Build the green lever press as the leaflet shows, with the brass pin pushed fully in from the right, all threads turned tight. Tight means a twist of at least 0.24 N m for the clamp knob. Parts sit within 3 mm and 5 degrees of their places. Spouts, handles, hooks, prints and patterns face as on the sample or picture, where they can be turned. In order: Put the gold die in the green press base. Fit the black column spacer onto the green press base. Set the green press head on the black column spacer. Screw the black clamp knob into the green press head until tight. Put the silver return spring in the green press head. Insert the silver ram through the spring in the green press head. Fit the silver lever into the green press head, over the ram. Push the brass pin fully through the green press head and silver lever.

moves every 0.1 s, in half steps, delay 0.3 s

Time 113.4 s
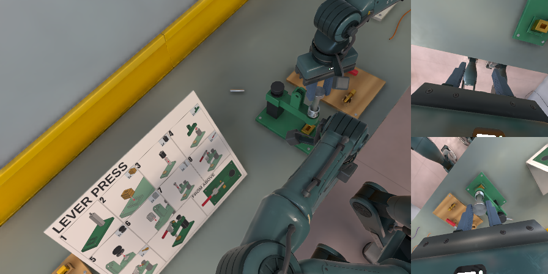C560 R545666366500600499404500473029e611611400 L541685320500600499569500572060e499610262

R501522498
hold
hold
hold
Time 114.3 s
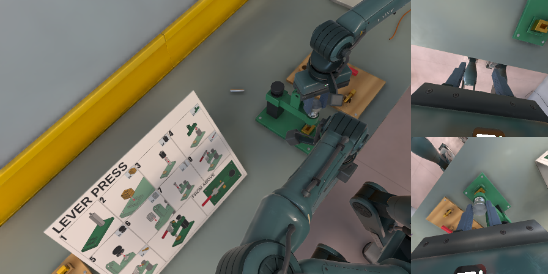C560 R545678366500600499404500473029e610616402 L541685320500600499569500572060e499610262

hold
hold
R500488500
R500474500
R500452503500498500500
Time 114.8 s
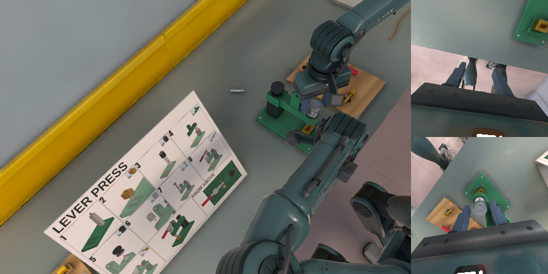C560 R545678366500600499404500473043e610616402 L541685320500600499569500572060e499610262

R502440510500498500492
R509450523500494500500
R518472538500490500500
R528500557502486501500
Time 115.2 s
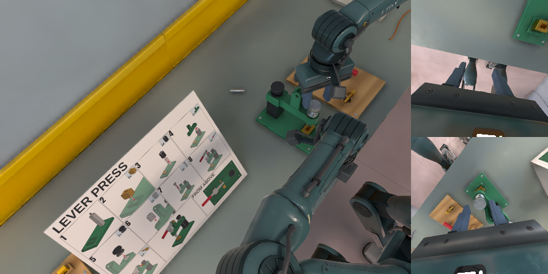C560 R545670366500600499404500473043e611614401 L541685320500600499569500572060e499610262

R537524572502482501500e554518532
R544534582502480501500
R544536585502478501500
R543538587502478501500
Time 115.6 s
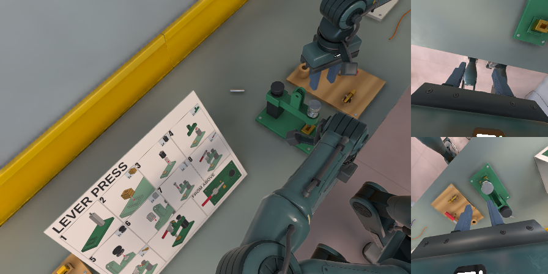C560 R550666376500600499407500464035e618613404 L541686320500600499569500572060e499610262

R544538588502478501500
R546536586502478501500
R546536586503478500500
R544538585503478500500
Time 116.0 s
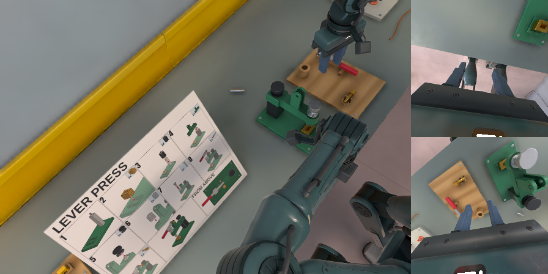C560 R559674396499600500414499449035e632620412 L541685320500600499569500572060e499610262

R541542580502478501500e546524507
R532550562502482501500
R521554541503484500500
R511546522503490500500
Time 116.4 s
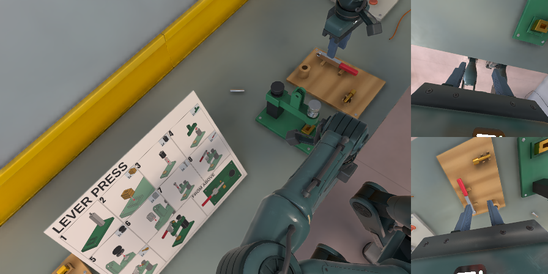C560 R569683414498600500424499435035e644628416 L541685320500600499569500572060e499610262

R504530508502496501500
R500514500
hold
R498500499
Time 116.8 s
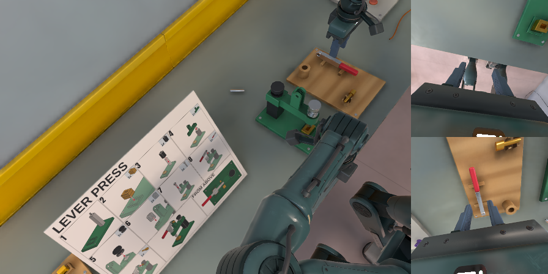C560 R573693422498600501431499428035e649633417 L541685320500600499569500572060e499610262

hold
R500500500
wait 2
R499510502
R497524503500500500489
R496536502
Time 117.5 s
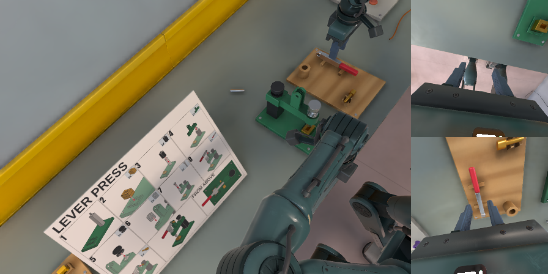C560 R573694422497600502431499428035e649634417 L541685320500600499569500572060e499610262

R496542502
R499538502
R500528500
R500514500
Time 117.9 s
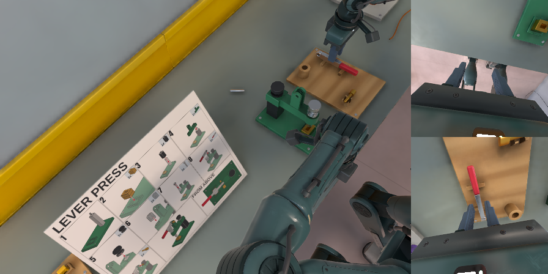C560 R572700423497600502431499428024e649636417 L541685320500600499569500572060e499610262

hold
R500500500
R500500500500500500476
hold
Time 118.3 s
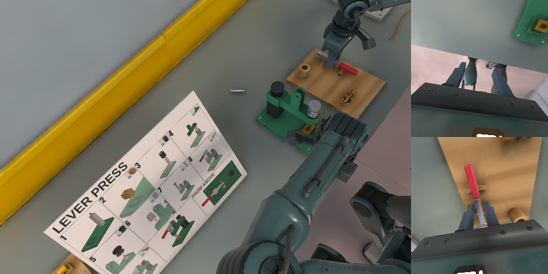C560 R572705423498600502431499428024e648638418 L541685320500600499569500572060e499610262

hold
hold
hold
hold
hold
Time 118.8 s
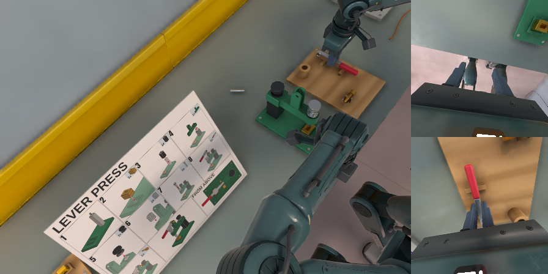C560 R572705423498600502431500428011e648638418 L541685320500600499569500572060e499610262

hold
R500488500
R498472499
R495448491
R489430478
R477430455e479464494
R468440432500500497500e465462492
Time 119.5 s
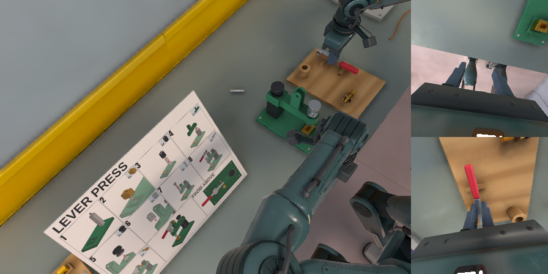C560 R572702423497600502431499428011e648637418 L541685320500600499569500572060e499610262

R462448420e454466490
R460452416498500499500e450468488
R460452413e447466485
R458452412498500499500e443466482
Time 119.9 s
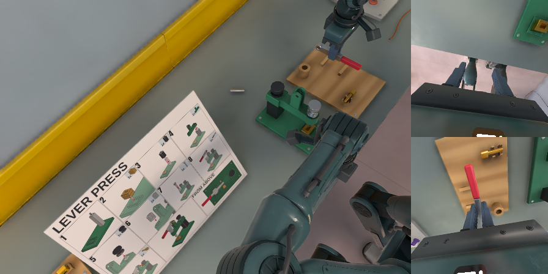C560 R568688413498600502431500428011e644630416 L541685320500600499569500572060e499610262

R459452415e441468477
R459452415498500499500e440466472
R459452415e440464466
R460454416498500499500e441466462
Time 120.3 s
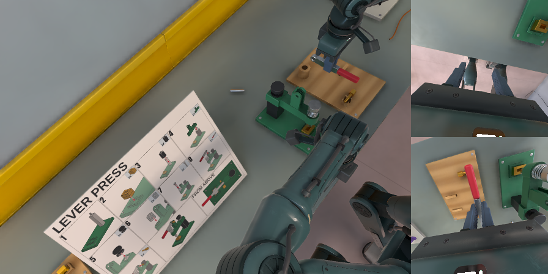C560 R559677394499600501431501428011e632623413 L541685320500600499569500572060e499610262

R466464425
R471476438
R480494461
R491508482
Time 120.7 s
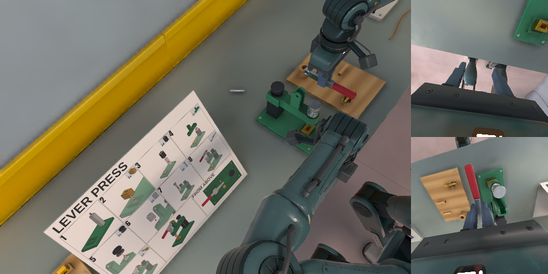C560 R550667375501600501431501428011e618615406 L541686320500600499569500572060e499610262

R498508493
R500502497498500499500
R500500500
hold
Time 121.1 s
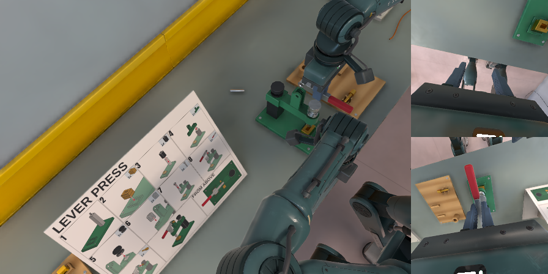C560 R546665366501600501431501428011e611613401 L541685320500600499569500572060e499610262

hold
hold
hold
R499508502502500501500
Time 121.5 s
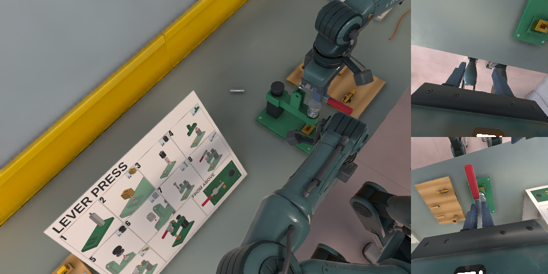C560 R546666365501600500431501428011e611613401 L541685320500600499569500572060e499610262

R499516502
R500520500
R498520499
R498522499
R500522500
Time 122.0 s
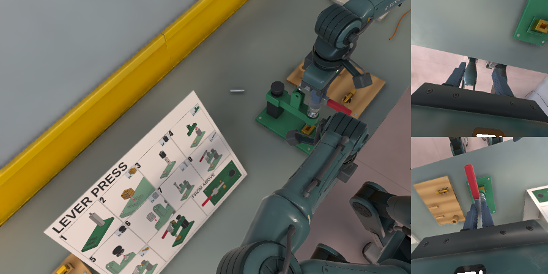C560 R545668366501600501431501428011e611614401 L541685320500600499569500572060e499610262

R499516502
R497510503
hold
hold
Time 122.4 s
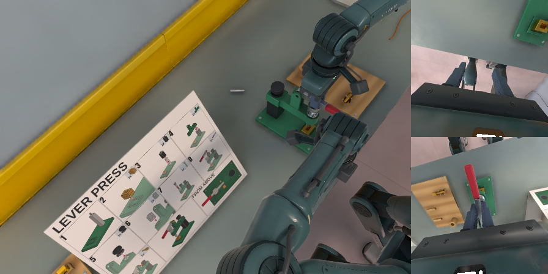C560 R545673366501600501431501428011e610616402 L541685320500600499569500572060e499610262

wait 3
R500498503
hold
hold
R499500502502500501514
hold
R499500502500500500500
R500500500
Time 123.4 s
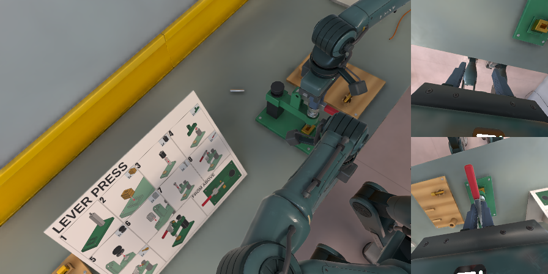C560 R545674366501600500431501428011e610617403 L541685320500600499569500572060e499610262

hold
hold
hold
R500488500
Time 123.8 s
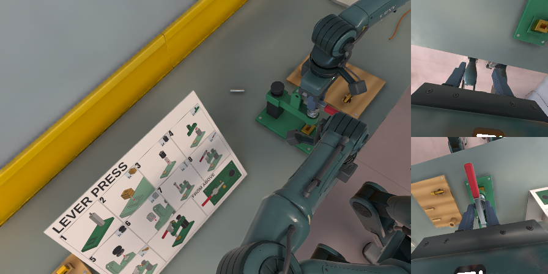C560 R545674366500600500431501428025e610617403 L541685320500600499569500572060e499610262

R502474501
R502462501500498500500
R505456504500492500500
R514466511500482500500
R523484519500472500514
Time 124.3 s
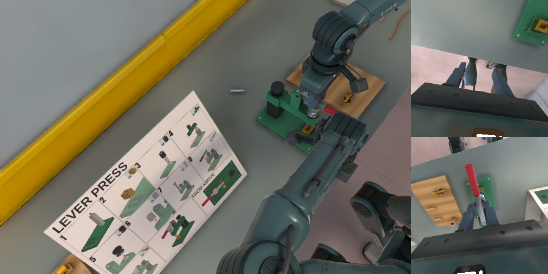C560 R545671366500600501431501428025e611616402 L541685320500600499569500572060e499610262

R528502523500468500500
R528512523500466500500
R529516524500464500500
R531520523500464500500
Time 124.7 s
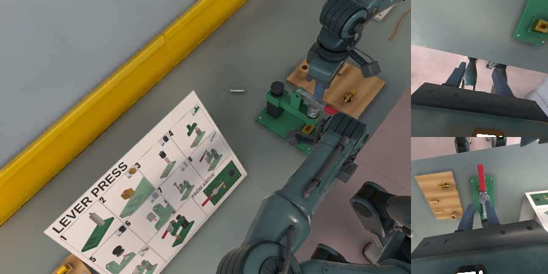C560 R548664369500600501441500419031e614614403 L541685320500600499569500572060e499610262

R529522521500466500500
R528524523500466500500e532516518
R529526524500466500500e533516517
R531526523500464500500
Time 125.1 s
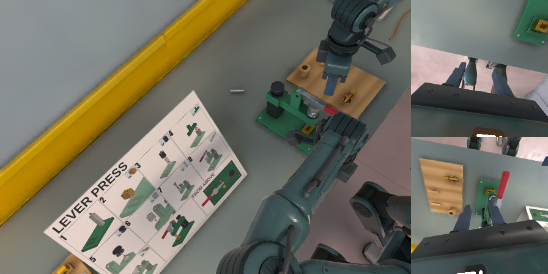C560 R555667374500600501465501406039e621618408 L541685320500600499569500572060e499610262

R529526521500464500500
R529526521500466500500
R529528524500466500500
R529528524500466500500
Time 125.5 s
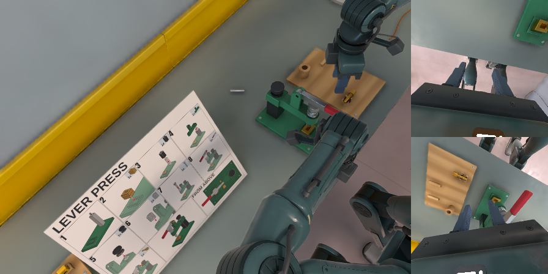C560 R561673379500600501492500400039e628623412 L541686320500600499569500572060e499610262

R529528521500466500500
R529528521500464500500
R528528523500464500500
R528528523500466500500
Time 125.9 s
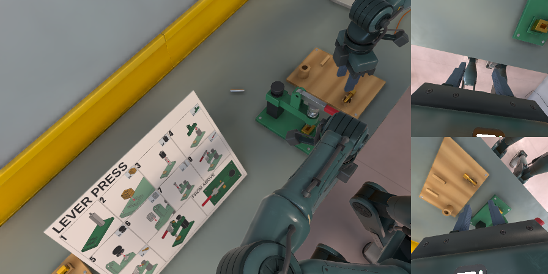C560 R567679384500600500518500402039e636628415 L541685320500600499569500572060e499610262

R528530520500466500500
R528532520500464500500
R526532522500466500500
R523532519500468500500e533512501
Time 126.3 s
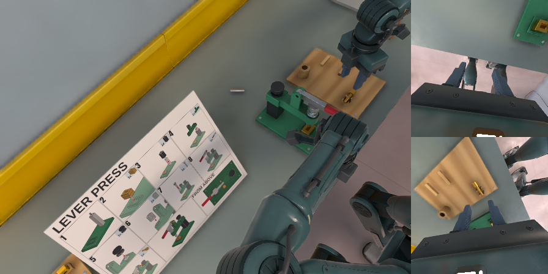C560 R574686389500600500544500410039e644634417 L541685320500600499569500572060e499610262

R515526513500474500500
R508518506500482500500
R505510504
R502504501
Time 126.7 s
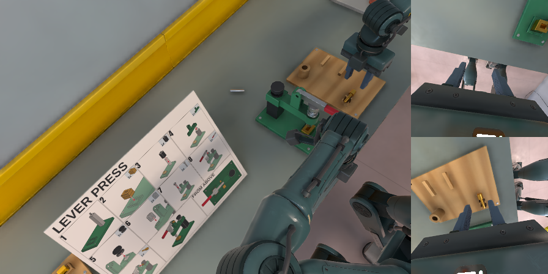C560 R580693393500600500566500425039e651638417 L541685320500600499569500572060e499610262

hold
hold
hold
hold
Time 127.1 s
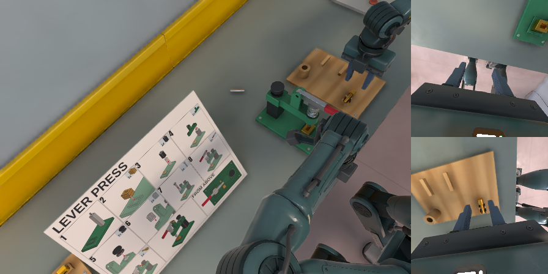C560 R581695394500600500572500430039e653639418 L541685320500600499569500572060e499610262

hold
R500510497
R501524496500500500489
R501536496
R500540497
R500536497
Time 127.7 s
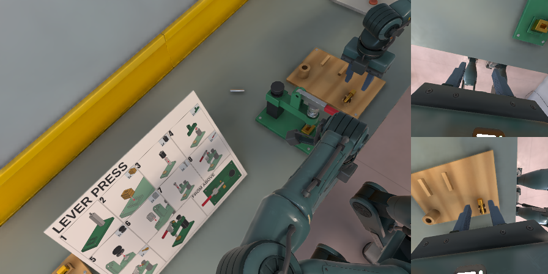C560 R581697394500600500572500430039e652639418 L541685320500600499569500572060e499610262

R500528500
R500516500
hold
hold
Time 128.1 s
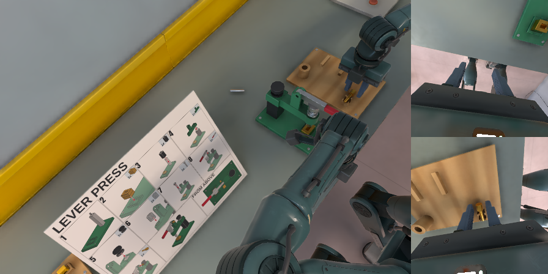C560 R581705393500600500572500430028e652643418 L541685320500600499569500572060e499610262

R500500500500500500472
hold
hold
hold
hold
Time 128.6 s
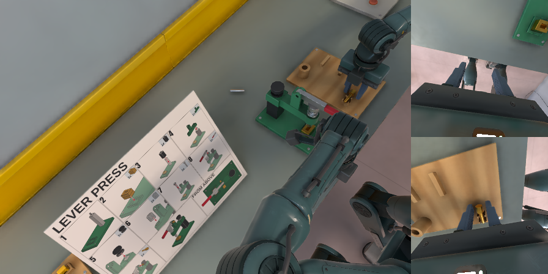C560 R581706393500600500572500430025e651644418 L541685320500600499569500572060e499610262

hold
R500486500
R497472500
R486460499
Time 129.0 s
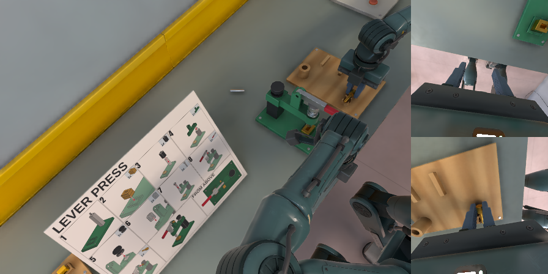C560 R581706393500600500572500430014e651644418 L541685320500600499569500572060e499610262

R469450493
R446440487
R427432485503500500500e425458493
R419432483
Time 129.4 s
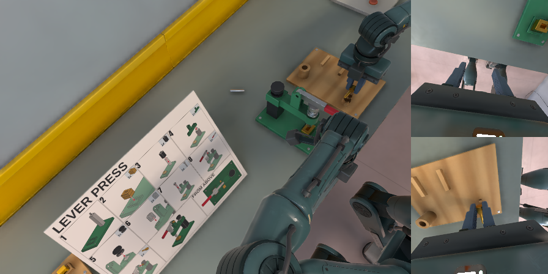C560 R578700393500600500572500430014e650642418 L541685320500600499569500572060e499610262

R417434481
R421440482
R432448485
R449462489
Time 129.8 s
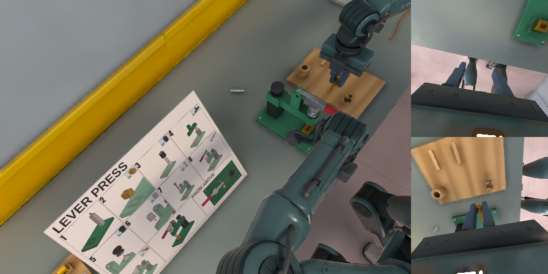C560 R562685389500600501572500430014e635634416 L541685320500600499569500572060e499610262

R468476495
R487488497
hold
R500500500
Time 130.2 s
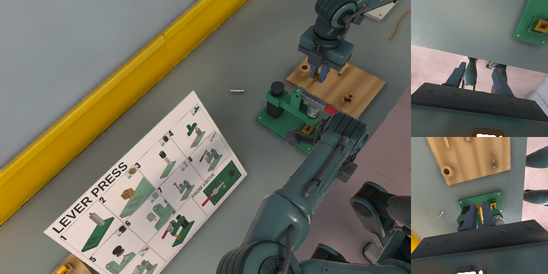C560 R549675386500600501572501430014e620628412 L541685320500600499569500572060e499610262

hold
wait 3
R495502493
R489502488500498500500
R486502486
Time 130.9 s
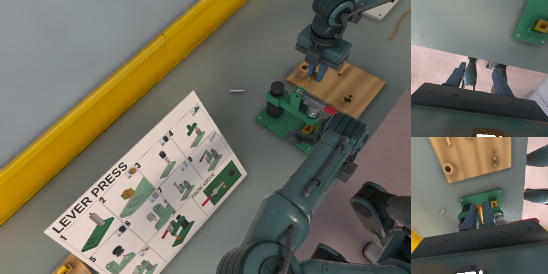C560 R548674386500600501572501430014e619627411 L541685320500600499569500572060e499610262

R486500486
R486500486
R487500484
R482500480
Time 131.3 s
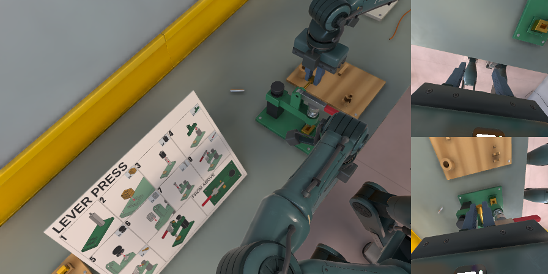C560 R546674384500600501572501431014e616627410 L541685320500600499569500572060e499610262

R479500478
R479500478
R479502478
R481502479
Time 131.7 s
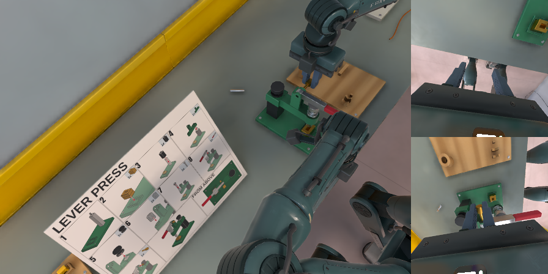C560 R544674381501600502572501431014e613627408 L541685320500600499569500572060e499610262

R482500480
hold
R492502491
hold
